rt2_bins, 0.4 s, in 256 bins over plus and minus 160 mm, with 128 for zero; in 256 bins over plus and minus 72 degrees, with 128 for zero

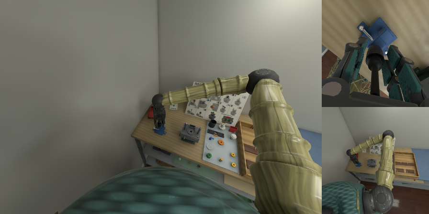R 599 38 988, 0 0 -100, 19 -98 0, 38. Base. Head 3 46. Camera 131 4 1653, 69 3 -72, 5 -100 0

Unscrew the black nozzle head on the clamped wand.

0 128 128 128 128 128 71 169 128 128 128 128 128
